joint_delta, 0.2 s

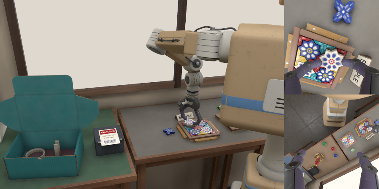R joints 156 -15 -128 67 -75 79 68, 343 -53 512, 0 0 -100, 0 100 0, 126, tips 0 -74 146, 0 74 147. L joints 79 58 -118 112 -56 -19 18, 274 369 34, 0 0 -100, 53 85 0, 43, tips 0 31 130, 0 -29 131. Torso joints 594. Base. Camera -889 173 732, 84 33 -43, 37 -93 1

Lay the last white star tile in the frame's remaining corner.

L498497501492502504501485t500493498i500511496 B500500500
